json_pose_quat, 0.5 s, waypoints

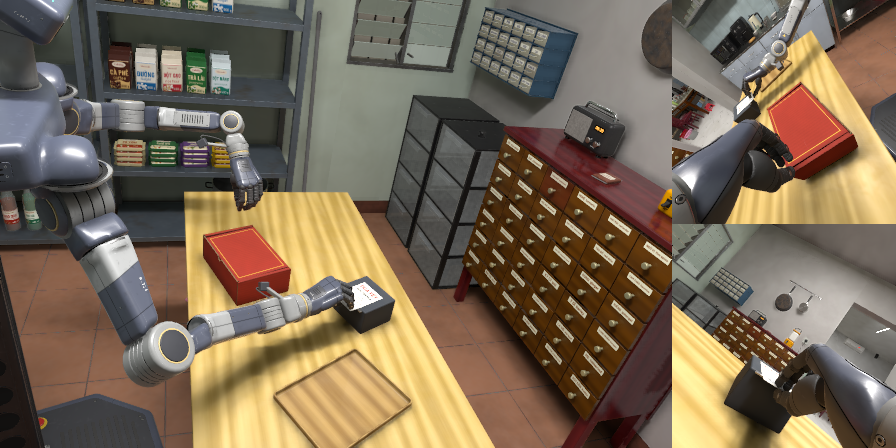R 652 -272 902, 74 8 -67, 66 8 75, 2, tips 15 39 124, 21 54 125, 4 56 125, -12 53 122, -28 52 109. L 536 138 972, 0 0 -100, -5 100 0, 5, tips 15 -36 125, 21 -57 125, 4 -57 125, -12 -57 121, -27 -60 109. Base. Camera 23 -1070 1727, 50 70 -51, 85 -50 15
{"right": {"position": [0.652, -0.272, 0.902], "rotation": [0.274, 0.608, 0.681, 0.303], "gripper": 0.002, "thumb": [0.015, 0.039, 0.124], "index": [0.021, 0.054, 0.125], "middle": [0.004, 0.056, 0.125], "ring": [-0.012, 0.053, 0.122], "little": [-0.028, 0.052, 0.109]}, "left": {"position": [0.536, 0.138, 0.972], "rotation": [0.000, 0.025, -1.000, 0.000], "gripper": 0.005, "thumb": [0.015, -0.036, 0.125], "index": [0.021, -0.057, 0.125], "middle": [0.004, -0.057, 0.125], "ring": [-0.012, -0.057, 0.121], "little": [-0.027, -0.060, 0.109]}, "base": [0.000, 0.000, 0.000]}

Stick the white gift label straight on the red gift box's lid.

{"right": {"position": [0.634, -0.274, 0.938], "rotation": [0.299, 0.596, 0.666, 0.333], "gripper": 0.000, "thumb": [0.016, 0.049, 0.120], "index": [0.021, 0.048, 0.122], "middle": [0.004, 0.053, 0.124], "ring": [-0.012, 0.049, 0.120]}, "left": {"gripper": 0.006, "index": [0.021, -0.057, 0.126], "middle": [0.004, -0.056, 0.125]}}
